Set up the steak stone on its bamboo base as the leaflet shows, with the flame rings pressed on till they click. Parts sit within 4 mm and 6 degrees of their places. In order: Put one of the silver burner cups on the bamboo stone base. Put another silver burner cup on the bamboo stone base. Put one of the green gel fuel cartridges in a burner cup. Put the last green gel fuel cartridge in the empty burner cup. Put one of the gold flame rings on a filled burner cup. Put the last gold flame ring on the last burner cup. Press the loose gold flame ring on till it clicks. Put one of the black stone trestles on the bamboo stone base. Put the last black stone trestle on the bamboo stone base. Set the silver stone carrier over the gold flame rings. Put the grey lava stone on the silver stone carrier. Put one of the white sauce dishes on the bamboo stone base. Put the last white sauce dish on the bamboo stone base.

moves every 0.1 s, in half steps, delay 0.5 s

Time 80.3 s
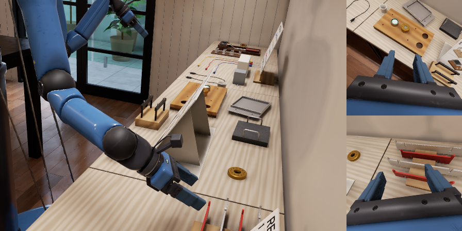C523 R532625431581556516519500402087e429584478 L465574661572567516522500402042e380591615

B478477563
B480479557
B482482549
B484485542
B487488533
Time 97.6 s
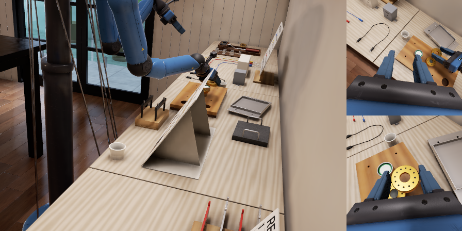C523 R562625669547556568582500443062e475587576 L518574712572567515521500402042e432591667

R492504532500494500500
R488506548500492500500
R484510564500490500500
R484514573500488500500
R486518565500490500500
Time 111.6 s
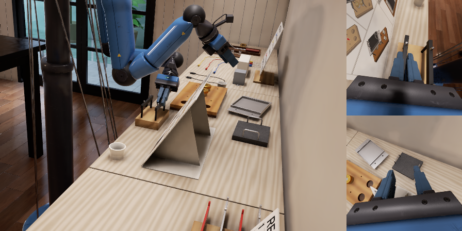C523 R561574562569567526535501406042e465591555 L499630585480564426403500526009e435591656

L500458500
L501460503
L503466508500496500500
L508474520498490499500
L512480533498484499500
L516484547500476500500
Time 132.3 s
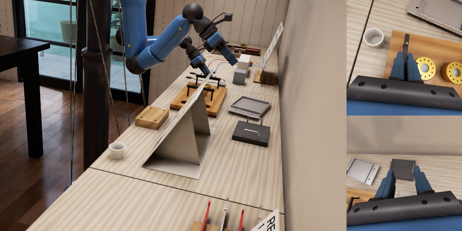C523 R564574566574567498497501400042e472591596 L563630704566573482474500404010e444587705

hold
hold
R503500508500498500500 L500490500
R506502517500494500500 L500480500
R511506531500488500500 L500464500
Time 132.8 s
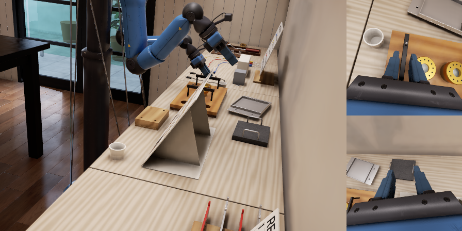C523 R564574566574567498497501400042e472591596 L563630704566573482474500404024e444587705

R515510548500482502500 L502448502
R520514562500476502500 L511428511498498498500
R524518577500470504486 L520414520498496496500
R525524587499466506500 L529408527498494496500
R525530593499464506500 L539404534499494494500
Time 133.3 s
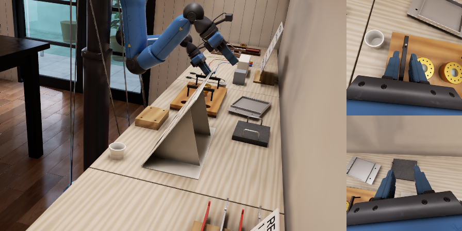C523 R565575570574567502502501400042e472591596 L563626704566573482473500404024e444587705

R524536595497464506500 L543402537499494494500
R524542595497462506500 L542404538499494494500
R520548595500462504500 L540410538499494494500
R520552595500464502500 L539416534499496494500
R518556594500466502500 L531428527499496494500
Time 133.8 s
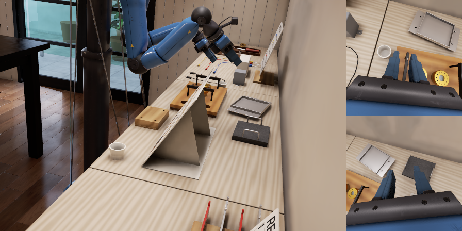C523 R572581591568570521530500405041e474591597 L569603710570570484477500403024e454590705

R519558590500466500500 L524446523498498496500
R519562586502468496500 L516464516498498496500
R522564585505468494500 L511478509
R522566583507470495500 L504488502
R524568579509472493500
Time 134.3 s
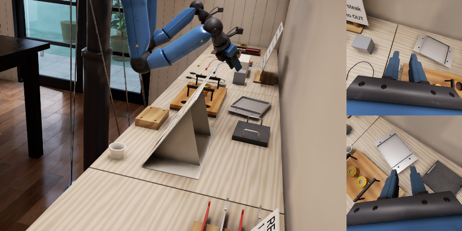C523 R578594617554573541560500420028e476591600 L579579719574566486482500402024e477592710

R525568569509476493500 L500500500
R526566559509480493500
R522556542507486495500
R517546530504492496500
R510532517502496498500
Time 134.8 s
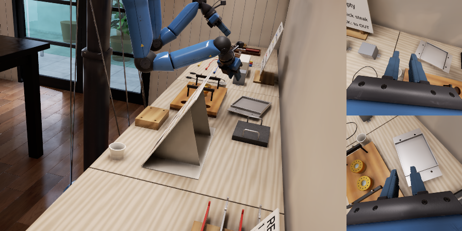C523 R584612641543569558581500441028e481590602 L582573722575564487483500401024e483591712

R505518511502498500500
R504508504
hold
hold
R500504502
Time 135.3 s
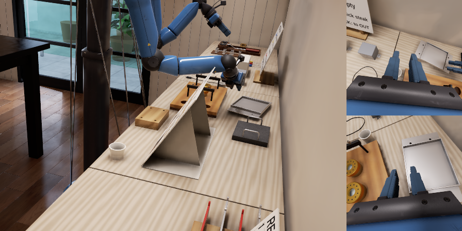C523 R589627652537564567587500451028e487588604 L582574722575564487483500401024e483591712

R503510506
R507518513
R510526517
R514532522
R516532524
R513534526
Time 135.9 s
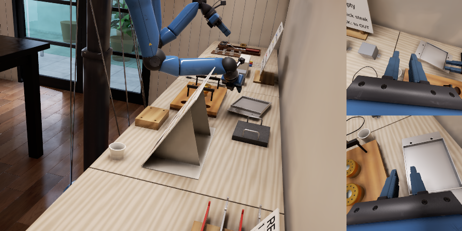C523 R589628653537564567588500452028e489588604 L582573722576564487483500401024e483591712

R514532524
R510530521
R510524519
R507520515
R505514511
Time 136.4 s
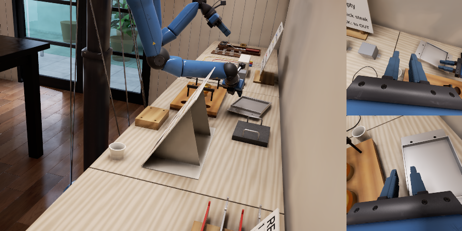C523 R593637659537564567588500452028e494586607 L582573722576564487483500401024e483591712

R503510506
R502506504
hold
hold
R500498500498500500472
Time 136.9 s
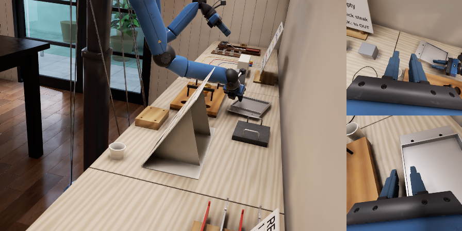C523 R596644664537564567588500452028e499584609 L582573722576564487483500401024e483591712

hold
hold
R500500500
hold
hold
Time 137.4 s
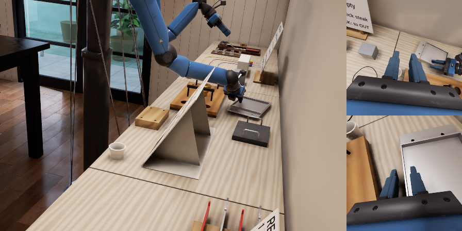C523 R596645664537564567587500452028e499583609 L582573722576564487483500401024e483591712

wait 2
R500496500
R500490500
R500480500
R500470500500498498500
R496458504
R487450509
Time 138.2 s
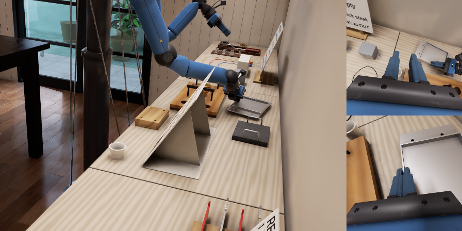C523 R596645665537565567588500452003e499584609 L582573722576564487483500401024e483591712

R476446516500498496500
R468444523500496496500
R455444528500494498500
R444444533500494498500
R436450536500494498500
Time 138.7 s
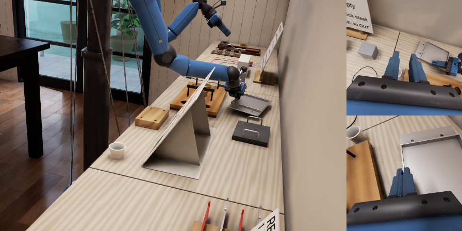C523 R595638665536565567588501452004e496585609 L582574722575564487483500401024e483591712

R430454537500492498500
R424458534500490498500
R421464530500490496500
R419470528500490496500
R417476526500490498500
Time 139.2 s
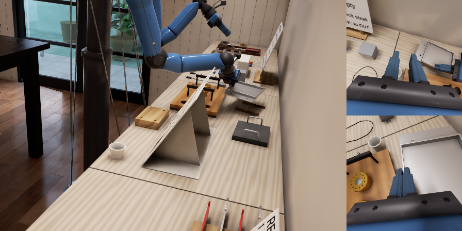C523 R584624672534565568589501455004e486588609 L582574722575564487483500401024e483591712

R415482523500490498500
R415488522500490498500
R422494518502488498500
R430502515502490498500
R445512510500492498500
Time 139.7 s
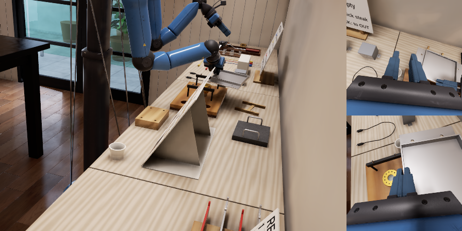C523 R563614681529565571593500462004e473591606 L582574722575564487483500401024e483591712

R457516506500492498500
R470520503
R482522502
R492516501498498496500
R496508500
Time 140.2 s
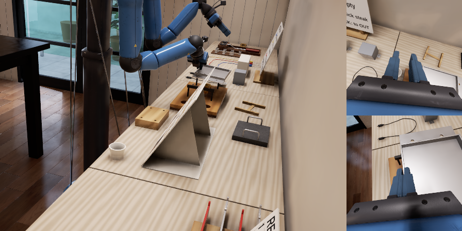C523 R542613686522564573596501470004e461592601 L582573722576564487483500401024e483591712

hold
R500500498
hold
hold
R500496500500500496500
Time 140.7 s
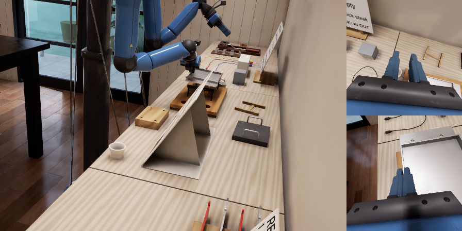C523 R536619686519565574597500474004e459592599 L582574722575564487483500401024e483591712

R498500498499500492500
R498504498497500490500
R498504498499500492500
R500506498
R500508498
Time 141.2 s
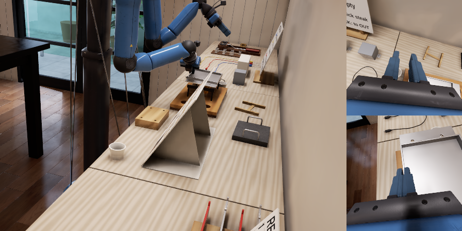C523 R536619686520564574597499474004e458592599 L582574722575564487483500401024e483591712

R500506500
R500504500
R500506500
R498506498
R498506498
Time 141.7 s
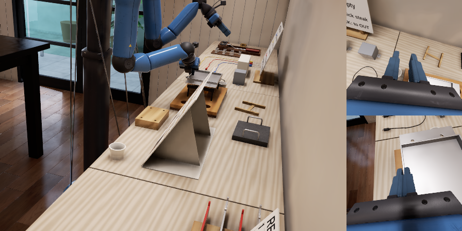C523 R536622686522564573597496474004e457592598 L582573722576564487483500401024e483591712

R500506498
R500506500
hold
hold
hold
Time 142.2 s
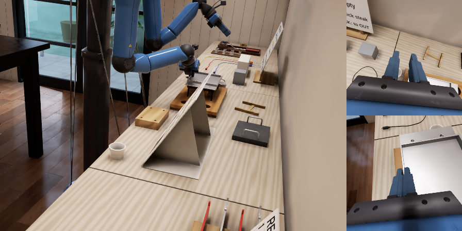C523 R536624686522564573597496474004e457592598 L582574722576564487483500401024e483591712

R500500500500500500514
hold
hold
hold
hold
hold
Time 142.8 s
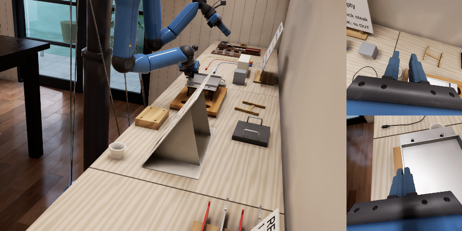C523 R536625686522564573597496474004e457592598 L582574722576564487483500401024e483591712

hold
hold
R500492500
R500484500
R500474498
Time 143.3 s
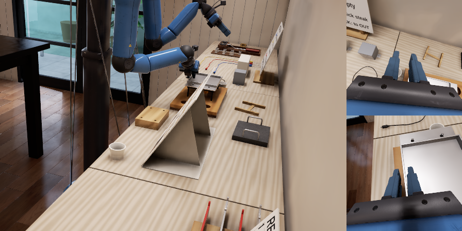C523 R536625686522564573597496474018e457592598 L582573722576564487483500401024e483591712

R503468492500498500513
R510468479496492502500
R520470464492484503500
R530474447490478503500
R535476433488474503500
R537478429486474503500
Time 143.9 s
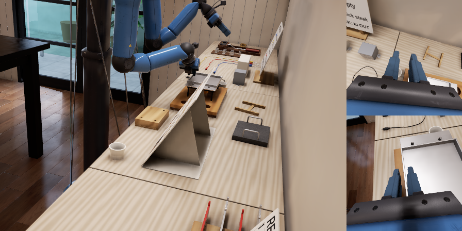C523 R536620685522564573597496475018e457592598 L582573722576564487483500401024e483591712

R535482431486474503500
R530488443488478501500
R523490456490484499500
R515492469494488499500
R510496481496492502500
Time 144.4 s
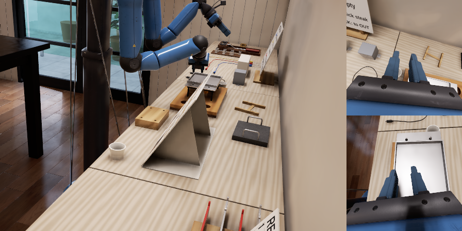C523 R544613670506572569600496495031e468592603 L582573722576564487483500401024e483591712

hold
R500500498498500500500
R500498500
hold
hold
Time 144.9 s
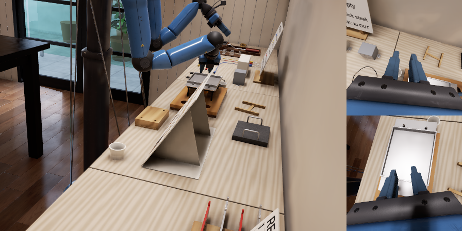C523 R550610660496577564600497509031e478590605 L582573722576564487483500401024e483591712

hold
R500496500 L500494500
R500482500e500482500 L500482500e500482500
R500468500e498466500 L500468500e498466500
R500464500e498460500 L498464500e496460500
R498472500e498470500 L498472500e498470500
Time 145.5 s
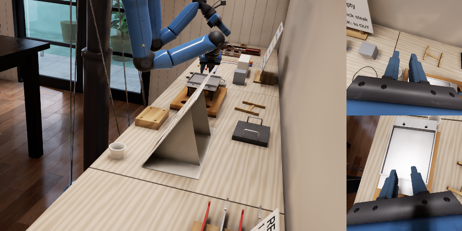C523 R550610659496577563599497510031e478590605 L582573722576564487483500401024e483591712

hold
hold
hold
hold
hold
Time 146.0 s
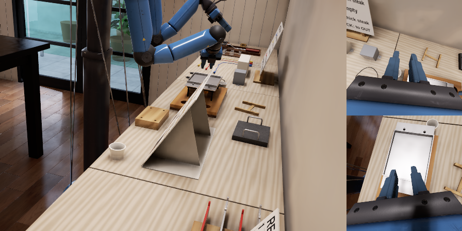C523 R550603659496577563600497509031e478583605 L582566722576564487483500401024e483584712

hold
B501491494
B503478484
B504470479
B503474481
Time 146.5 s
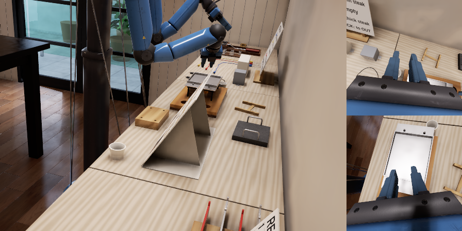C523 R550603659496577563600497509031e478583605 L582566722575564487483500401024e483584712

B501486489
hold
hold
hold
hold
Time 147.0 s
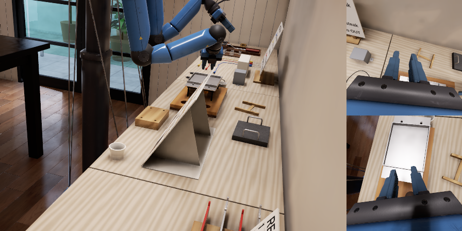C523 R550603643500577564600497504031e475583593 L585566704575564483478500403024e486584699

hold
hold
hold
hold
hold
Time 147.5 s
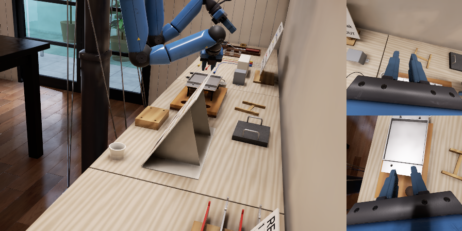C523 R550603645500578563600497504031e475583592 L585566706575564482477499403024e486584699

R506502506498500494500 L500504508502504498500
R514506497497502488500 L500504496508510498500
R525508483493502478500 L501504482518516497500
R535510472487502467500 L499506472526524493500
R550510462476500457500 L499512468534534490500
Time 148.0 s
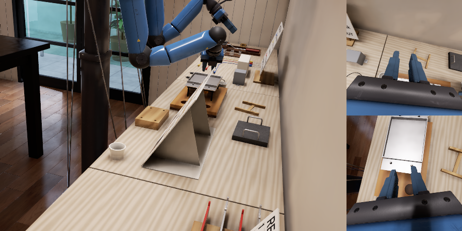C523 R550603641500577564600497504031e475583592 L585566702575564482477500403024e486584698

R560508457464498450500 L499516466543542488500
R568504449450496456500 L499518466547548486500
R573500437438494463500 L500518464551550486500
R576498421431490477500 L502518460553552484500
R574498407428488495500 L502520456551552482507
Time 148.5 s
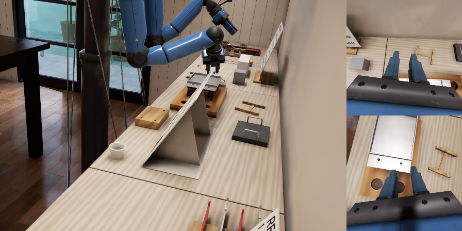C523 R558605637521581555596472505031e472583592 L585568697574564480459520411024e484584697

R566500401433486511500 L502520456551552482500
R559502398443484524500 L500520456553552482500
R549506396454482534500 L500518458551552480500
R541510396464480540500 L500518460551552480500
R533514395476476545500 L500520458551552480500
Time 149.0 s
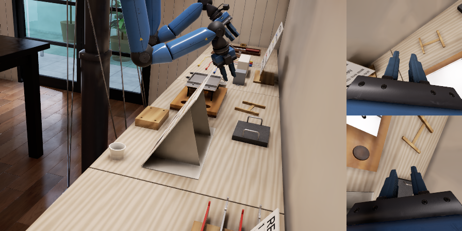C523 R578606618541591508584459535031e481581595 L585573687573564476433561458024e479584696

R525518397490472548500 L500520456551552480500
R516520399506468548500 L500518458551552478500
R512522400518464543500 L500518458551552478500
R506524408529458531500 L500518456551552478500
R500522418533456519500 L500520458549552476500
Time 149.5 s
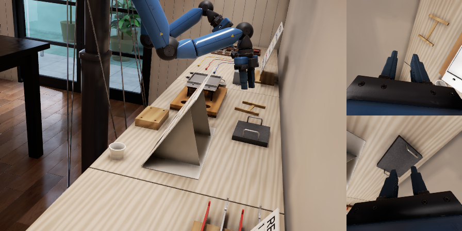C523 R591609590513596477580504560031e506571595 L586579675572564472442577526031e476584696

R495518436530460507500 L498518458549552476500
R492514454524466497500 L498518458549552476500
R493510472516476495500 L500518460549552474500
R497506486508486496500 L500520460549552474500
L500520458549550474500
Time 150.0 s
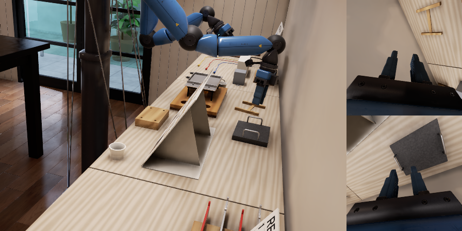C523 R594615564484599493548513586031e523557580 L586584664570564468484558580031e475584696

L500522458549550472500
R500500500500500500500 L502520458549550472500
L500520458549550472500
L500520458549550472500
L500520458549550472500
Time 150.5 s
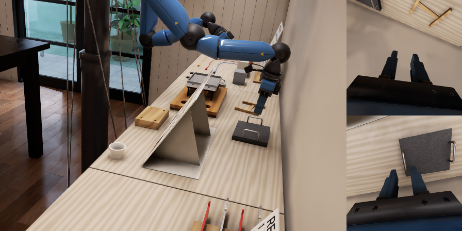C523 R592618557487599504531500595031e523556574 L586590652569563464537512592031e476584696

L500520458549550470500
L502522456547550470500
L502522456547550470500
L502522458549550470500
L502522458549550468500
